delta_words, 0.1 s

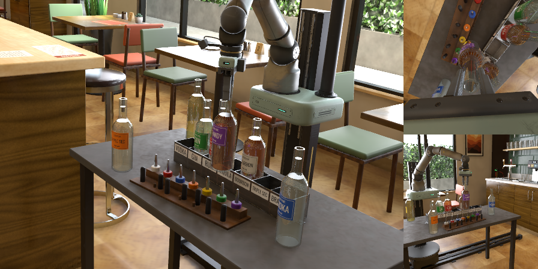R 103 400 1560, 0 100 1, 25 -1 97, 27. Base. Camera 749, 2 32 95, 100 -6 0

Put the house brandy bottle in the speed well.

R right 39 up 4 near 36 ccw 2 close 27 B500500500
